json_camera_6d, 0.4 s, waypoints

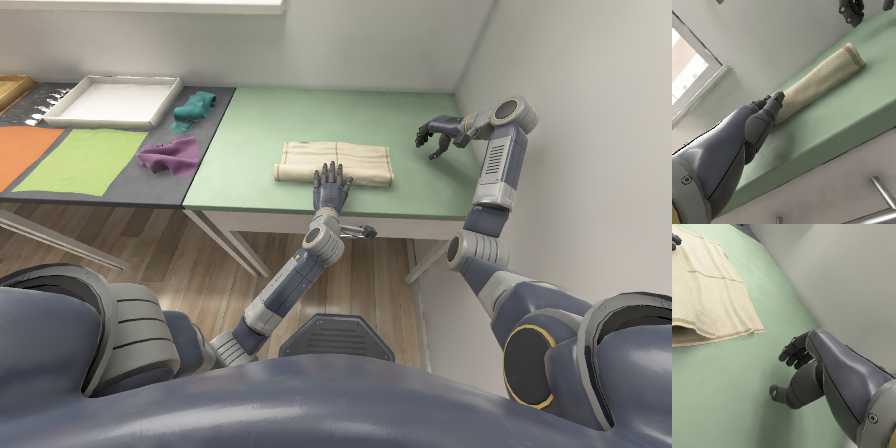R 277 -229 688, -10 36 93, -57 -79 25, 39, tips 15 20 124, 21 74 125, 4 74 125, -12 75 122, -28 77 110. L -1 -71 676, 3 -1 100, -3 100 1, 30, tips 55 -104 74, 26 -144 97, 4 -154 102, -17 -145 97, -40 -122 85. Base. Head 3 60. Camera 1334, 0 -49 -87
{"right": {"position": [0.277, -0.229, 0.688], "rotation": [-0.818, 0.499, -0.285, -0.566, -0.786, 0.248], "gripper": 0.039, "thumb": [0.015, 0.020, 0.124], "index": [0.021, 0.074, 0.125], "middle": [0.004, 0.074, 0.125], "ring": [-0.012, 0.075, 0.122], "little": [-0.028, 0.077, 0.110]}, "left": {"position": [-0.001, -0.071, 0.676], "rotation": [0.999, 0.034, -0.028, -0.033, 0.999, 0.011], "gripper": 0.030, "thumb": [0.055, -0.104, 0.074], "index": [0.026, -0.144, 0.097], "middle": [0.004, -0.154, 0.102], "ring": [-0.017, -0.145, 0.097], "little": [-0.040, -0.122, 0.085]}, "base": [0.000, 0.000, 0.000], "head": [0.050, 1.052]}

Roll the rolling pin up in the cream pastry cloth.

{"right": {"position": [0.277, -0.229, 0.688], "rotation": [-0.821, 0.498, -0.281, -0.563, -0.789, 0.246], "gripper": 0.039, "thumb": [0.015, 0.019, 0.124], "index": [0.021, 0.073, 0.125], "middle": [0.004, 0.073, 0.125], "ring": [-0.012, 0.075, 0.122], "little": [-0.028, 0.077, 0.110]}, "left": {"position": [-0.001, -0.067, 0.683], "rotation": [0.998, 0.043, -0.035, -0.042, 0.999, 0.005], "gripper": 0.031, "thumb": [0.055, -0.104, 0.074], "index": [0.028, -0.146, 0.091], "middle": [0.004, -0.154, 0.102], "ring": [-0.017, -0.145, 0.097], "little": [-0.040, -0.122, 0.085]}, "base": [0.000, 0.000, 0.000], "head": [0.054, 1.051]}
